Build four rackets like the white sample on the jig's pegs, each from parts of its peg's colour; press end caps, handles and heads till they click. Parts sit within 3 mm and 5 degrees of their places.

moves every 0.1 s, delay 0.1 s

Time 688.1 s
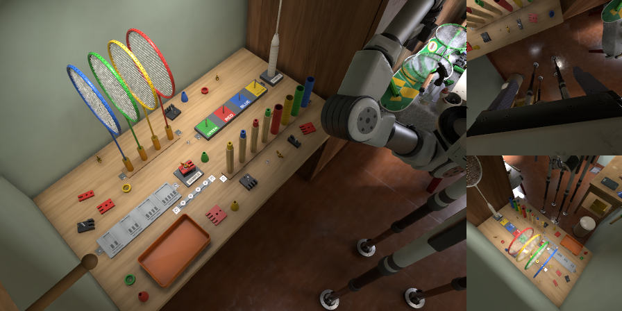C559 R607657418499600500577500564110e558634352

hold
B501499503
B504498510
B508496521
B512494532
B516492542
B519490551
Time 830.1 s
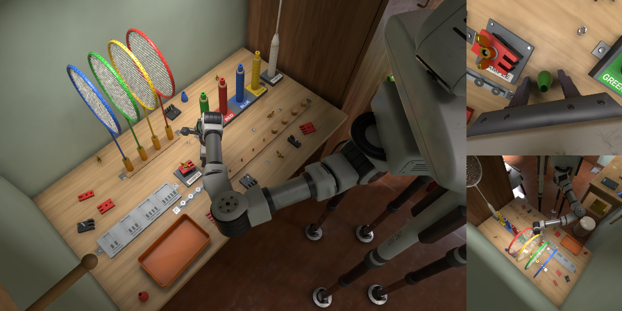C559 R471773410482598499498500600053e499694324

hold
hold
hold
hold
R500499500500500500496
hold
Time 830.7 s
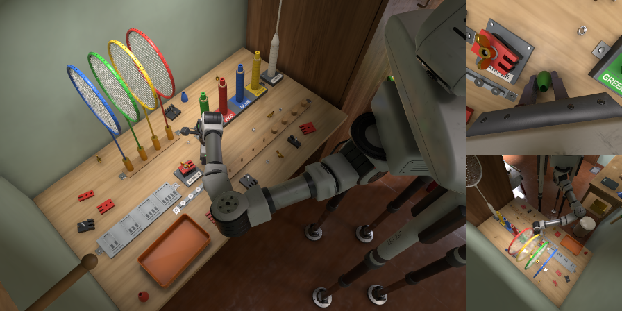C559 R471773410482598499498500600028e499694324

R500497500
R501493500
R501486500
R502477500
R502468501e499486499
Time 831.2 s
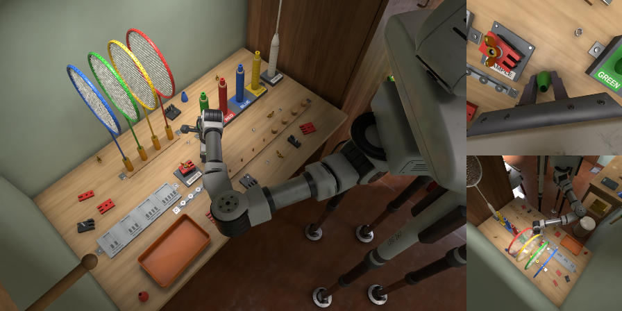C559 R471768410482598499498500600028e499692324

R502461503e499484499
R502456506
R501451510
R501449515
R500450520
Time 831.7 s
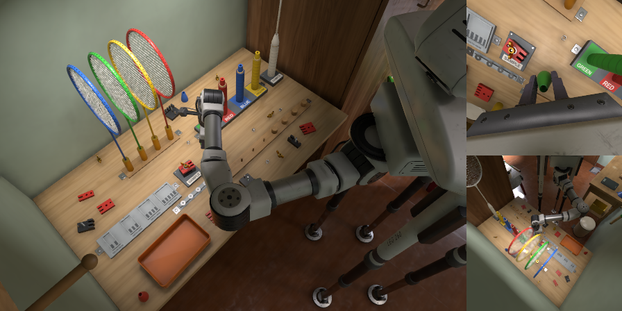C559 R473746413482598500498500600028e498683324

R500451523
R500452525
R500454527
R500456530
R499461533
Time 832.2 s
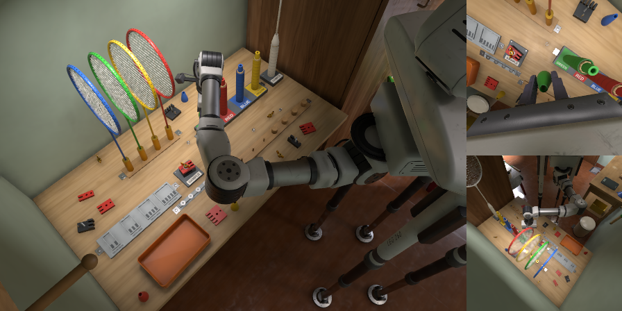C559 R473722425482598500498500600028e495669335

R499468535e497487537
R499480534
R500493530
R499504523
R499513516
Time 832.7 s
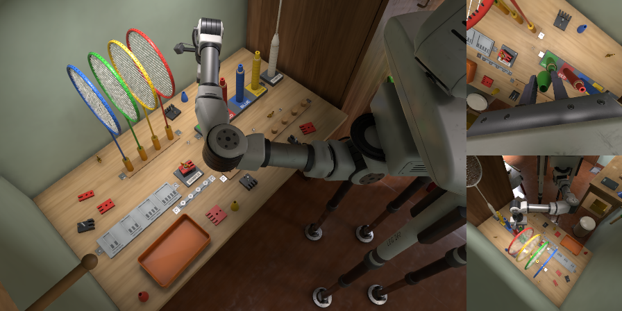C559 R473710442482598499498500600028e494663352

R499515509
R500512504
R500507500
hold
hold
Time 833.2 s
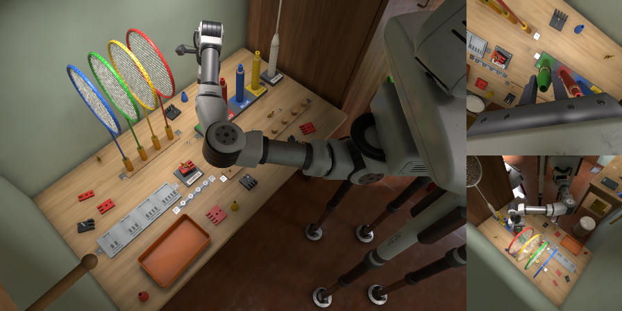C559 R472716445482598500498500600028e494666356

R500500500
hold
hold
hold
R500501500
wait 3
R500505500
R499511500
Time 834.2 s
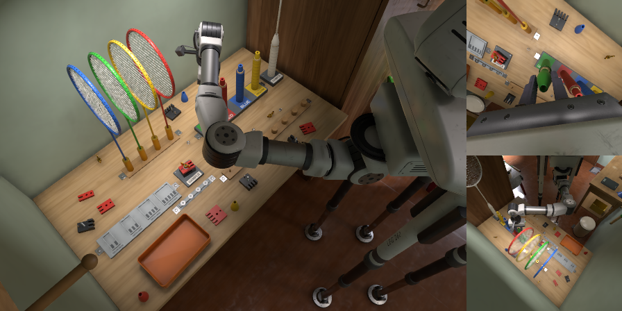C559 R472716445482598500498500600028e493666356

R499514500
R499514500
R500515500
R500517500
R500511500
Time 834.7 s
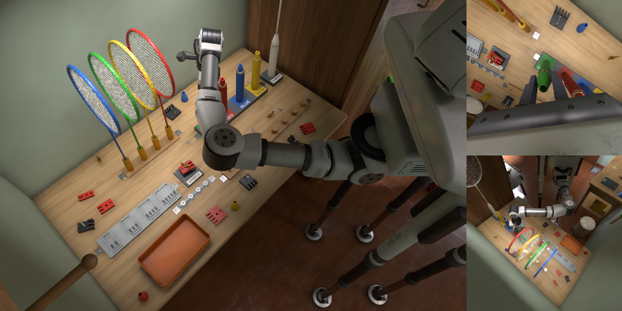C559 R472723445482598500498500600028e493669356

R500505500
hold
R500501500
R500501500500500500523
hold
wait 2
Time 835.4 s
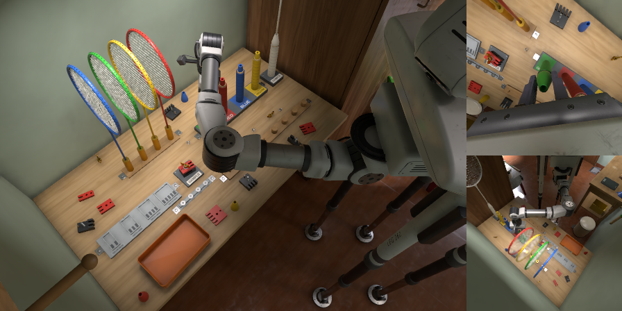C559 R472725445482598500498500600029e493670356

hold
hold
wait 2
R501495500
R502489499
R505480498
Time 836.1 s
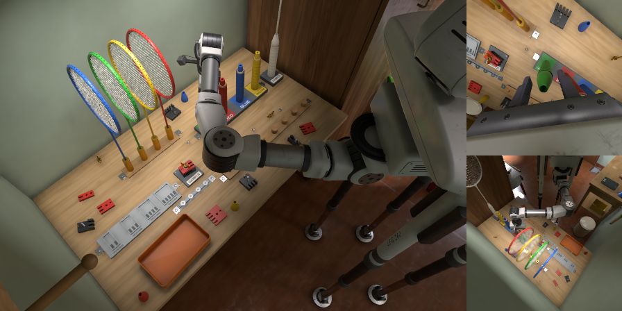C559 R472725445482598500498500600051e493670356

R508474495500500499500
R512472488500500498500
R515475479500500498500
R518485468499500497500
R520496459499500497500e504503460
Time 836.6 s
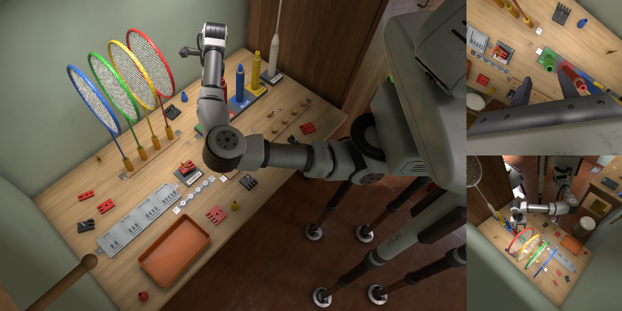C559 R477713440483599500498500600051e494664351

R519506451500500497500
R518513447500500497500
R516518446500500496500
R515521446
R514524446500500497500
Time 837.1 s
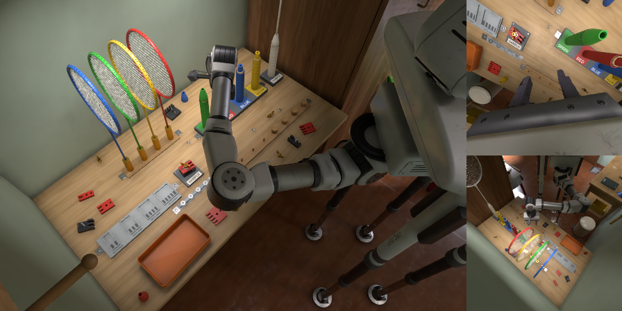C559 R486716416488599500498500600051e498668326

R513525447499500497500
R512527448499500497500
R512528448500500497500
R512529449500500497500
R512530450500499497500e539522457
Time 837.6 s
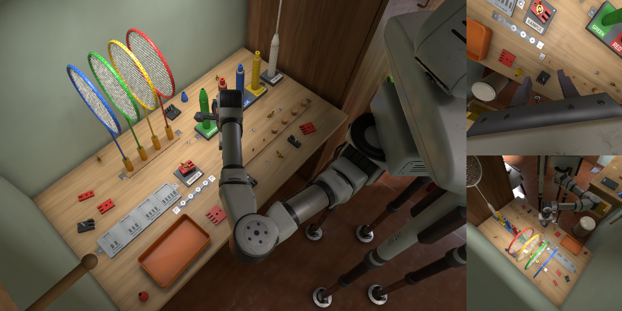C559 R493729389492600500499500600051e512676300

R512533453499499497500
R511535457500500497500
R509536464500500497500
R507536472
R505533484499500498500
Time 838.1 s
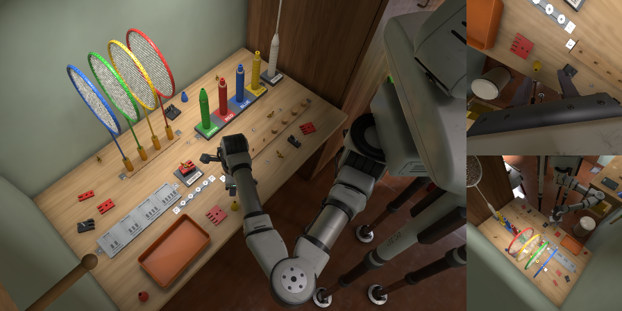C559 R499747366498600500498500600051e532687281

R502528492
R500520498
R500512499e502510500
R500505500e501506500
hold
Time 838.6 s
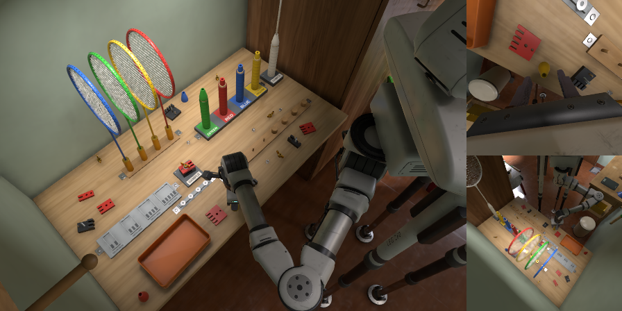C559 R500759361499600499498501600051e536692279

hold
hold
R500503500
R501508500
R501514500
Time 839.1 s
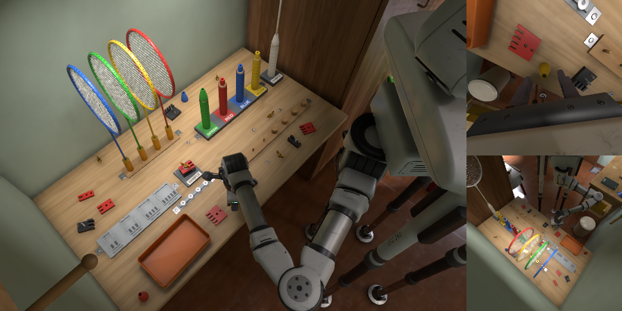C559 R500760361499600499498501600051e536693279

R501517499
R501518499501500500500
R500517500
R500516500
R500515500
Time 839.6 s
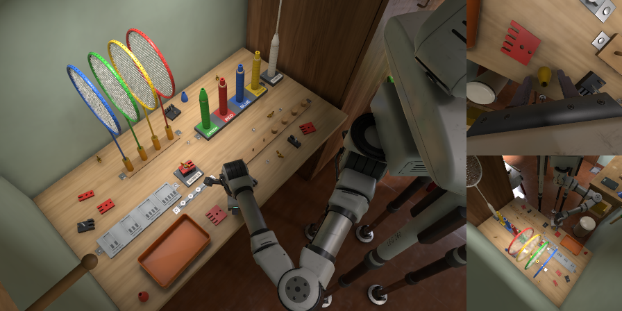C559 R500769361499600500498500600051e537697279

R500511500
R500507500
R500503500
hold
hold
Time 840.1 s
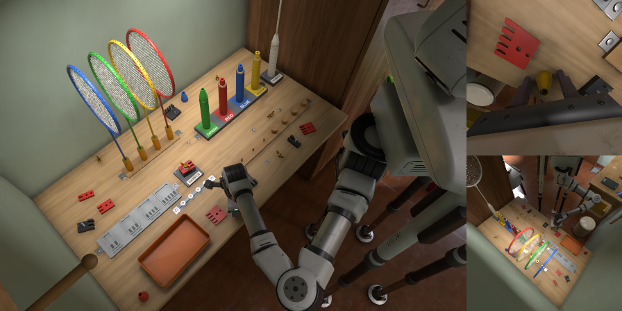C559 R500773361499600500498500600051e537699280

R500500500500500500474
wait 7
R500500500500500500496
hold
R500499500
R500495500e500500501
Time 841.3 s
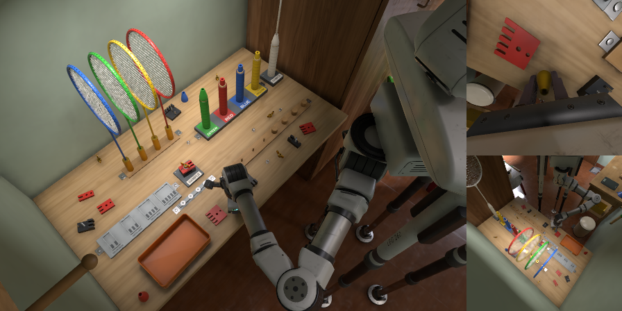C559 R500773361499600500498500600028e537699280

R500489500e500497500
R500480501e499493500
R500472502e498488499
R500466509e491484503
R501464517e483487510
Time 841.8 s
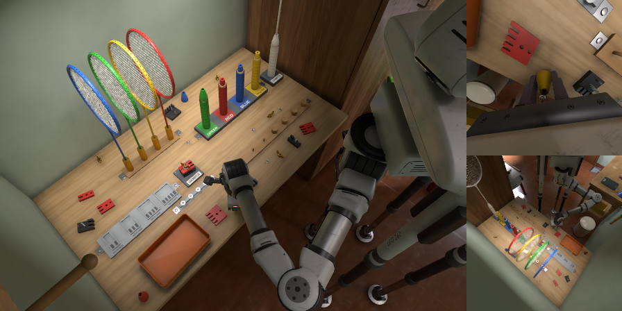C559 R500766361499600500498500600028e536696279

R502464529
R503466538
R504468546
R505470550
R506472552
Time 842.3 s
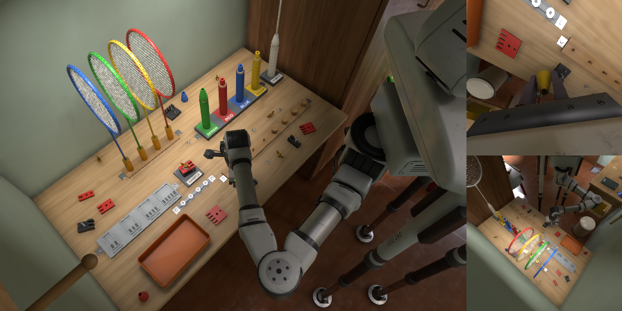C559 R501748377499600500498500600028e522689289

R506473553500500500500
R507474553
R508476553e467489554
R509477553
R510477554
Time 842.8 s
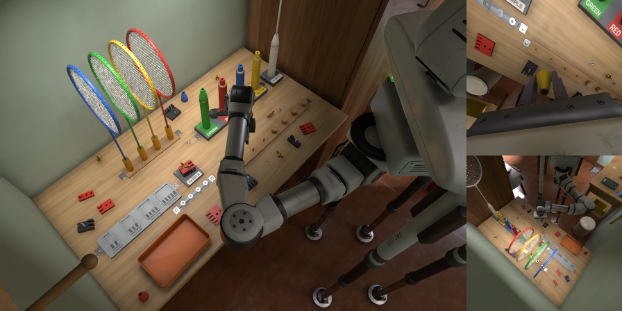C559 R505734404499600499498501600028e502682314

R510477554
R510478554
R510479555
R510480555
R511480555
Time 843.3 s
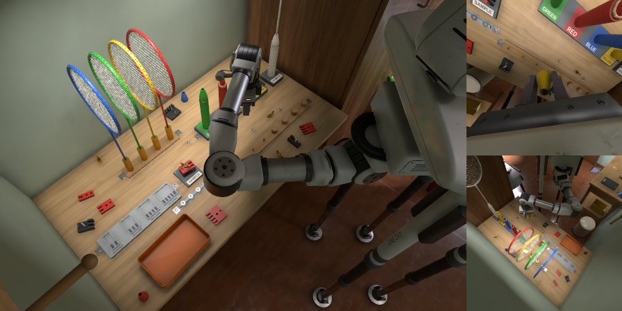C559 R510722432499600499498501600028e493674344

R511481555
R511482555
R511483556
R510485556
R510487556
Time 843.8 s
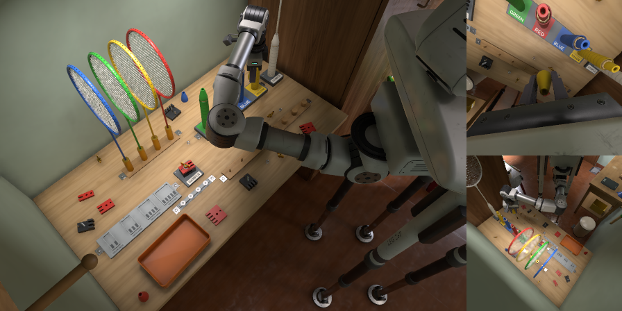C559 R516712460500600499498501600028e495667374

R509490556
R508494556
R507502550
R506510541
R503518528
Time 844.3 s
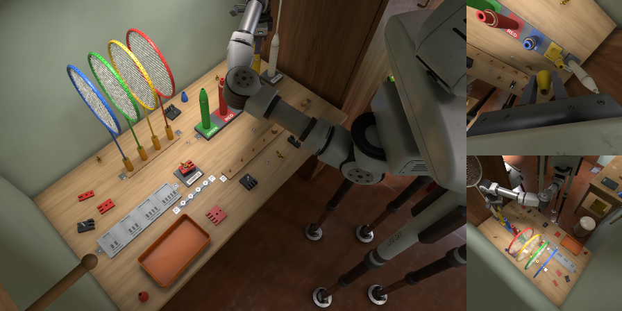C559 R521708488500600499498501600028e506664401

R501521516
R499518507
R500511502
R500506500
hold
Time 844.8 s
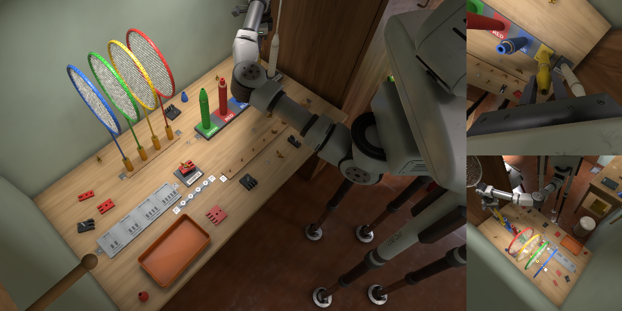C559 R522716497500600500498500600028e510668408

hold
hold
R500505500
R501511499
R501514499
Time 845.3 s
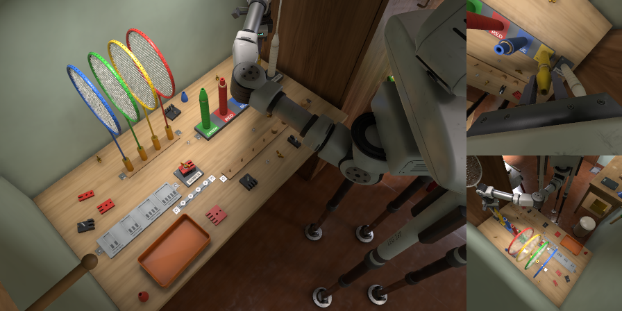C559 R522718497500600500498500600028e509669408

R501514500
R500516500
R500517500
R499511500
R500504500
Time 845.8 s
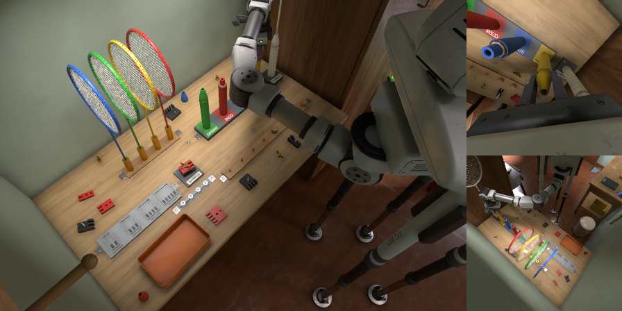C559 R522726496500600500498500600028e508673407

hold
hold
R500501500500500500523
hold
hold
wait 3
